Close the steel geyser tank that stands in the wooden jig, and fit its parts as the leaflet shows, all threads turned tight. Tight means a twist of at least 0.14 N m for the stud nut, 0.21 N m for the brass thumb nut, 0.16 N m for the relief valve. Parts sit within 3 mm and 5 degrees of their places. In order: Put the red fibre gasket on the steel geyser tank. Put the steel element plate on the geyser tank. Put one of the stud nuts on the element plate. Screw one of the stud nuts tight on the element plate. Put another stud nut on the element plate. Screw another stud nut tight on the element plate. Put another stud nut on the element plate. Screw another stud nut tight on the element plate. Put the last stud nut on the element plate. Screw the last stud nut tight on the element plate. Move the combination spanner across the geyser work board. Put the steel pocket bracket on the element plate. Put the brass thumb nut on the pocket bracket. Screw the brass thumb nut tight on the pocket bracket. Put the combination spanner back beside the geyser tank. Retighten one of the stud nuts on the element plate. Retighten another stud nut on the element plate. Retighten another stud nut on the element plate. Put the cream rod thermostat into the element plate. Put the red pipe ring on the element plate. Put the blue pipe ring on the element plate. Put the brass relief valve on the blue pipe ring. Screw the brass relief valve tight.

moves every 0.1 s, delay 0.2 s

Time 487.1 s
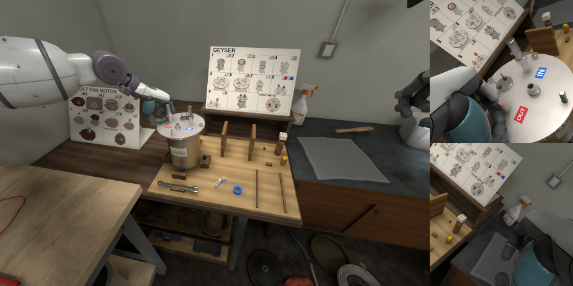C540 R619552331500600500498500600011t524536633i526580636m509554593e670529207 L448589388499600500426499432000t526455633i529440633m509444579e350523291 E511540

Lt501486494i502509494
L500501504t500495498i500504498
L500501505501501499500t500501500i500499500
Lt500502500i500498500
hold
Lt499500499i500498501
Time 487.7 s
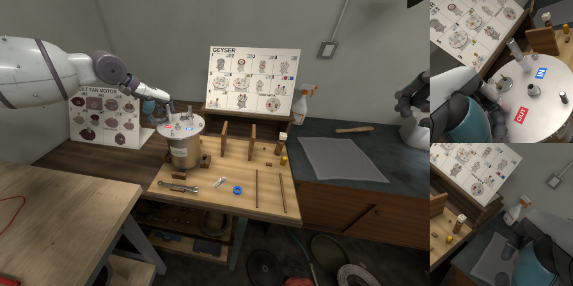C540 R619552331500600500498500600011t524536633i526580636m509554593e670529207 L449589388499600500426500433000t526456634i529440633m509444579e350523291 E511540

Lt499501499i500496502
Lt499505499i499490502m500501503
L499501502t498509501i497481503m500500507
Lt499510501i497479501m500500507
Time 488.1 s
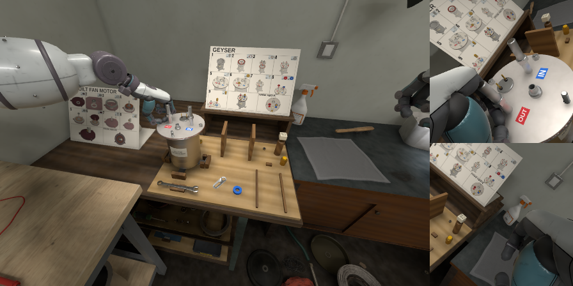C540 R619552331500600500498500600011t524536633i526580636m509554593e670529206 L449589388500600501426500433000t526459633i529438633m509444579e350523291 E511540

Lt499505500i498488500m500500507
Lt499501499i499498500m500501506
Lt500498499m500501506
Lt500497500i500503500
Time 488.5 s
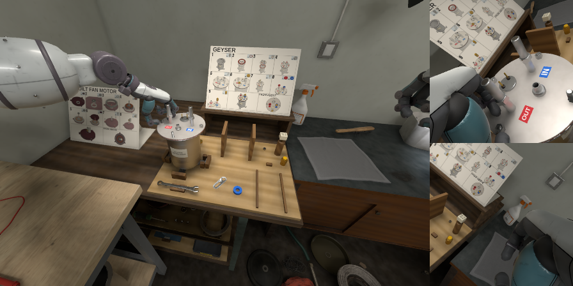C540 R619552331500600500498500600011t524536633i526580636m509554593e670529206 L448589389500600501426500433017t524468633i526417635m509445589e350523291 E511540

Lt500497500
Lt500497500i500501500
hold
hold
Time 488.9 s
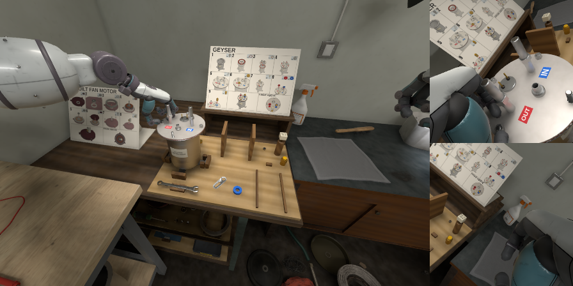C540 R619552331500600500498500600011t524536633i526580636m509554593e670529206 L448589389500600501426500433011t524464633i526420635m509446593e350523291 E511540

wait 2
R493505509500503500500 L499489499
R485511519500506500500 L496478498500499500500
R477516529500509500500 L484471495500496500500
R473519534500511500500 L471472491500492500500
